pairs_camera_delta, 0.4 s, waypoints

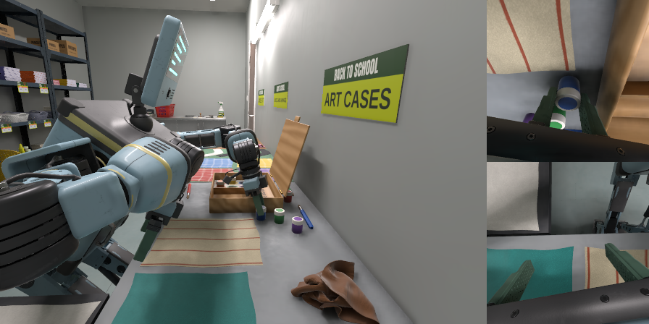R -224 176 570, -45 89 8, -26 -22 94, 110. L 61 162 868, 27 95 18, 19 -23 95, 34. Base. Camera 398, 2 -97 -23

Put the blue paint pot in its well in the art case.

R: position x=+0 y=+0 z=+0 | L: position x=+1 y=-56 z=-11 rotation rx=+0.1 ry=-0.1 rz=-0.3 grip=-3 | base forward=+0 left=+0 turn_left=+0.0
